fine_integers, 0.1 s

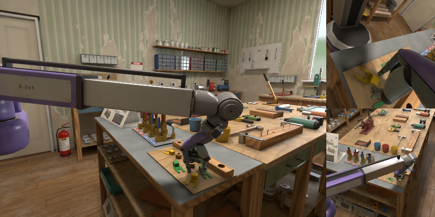R 553 -452 33, 5 -13 -99, -36 92 -14, 11, tips 15 26 122, 15 67 123, 6 36 87, -9 31 78, -19 32 71. Base. Camera 167 -767 323, 62 77 -18, 78 -63 0
55280,-45157,3344,-5763,30528,-2141,1052,1515,2619,12213,1531,6744,12289,649,3596,8708,-898,3130,7848,-1863,3213,7059,0,0,0

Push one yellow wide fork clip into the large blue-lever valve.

55081,-45329,2351,-5775,30565,-2171,343,1514,3134,12214,1530,6260,12208,599,3611,8693,-910,3128,7829,-1749,3235,7004,-5,3,2
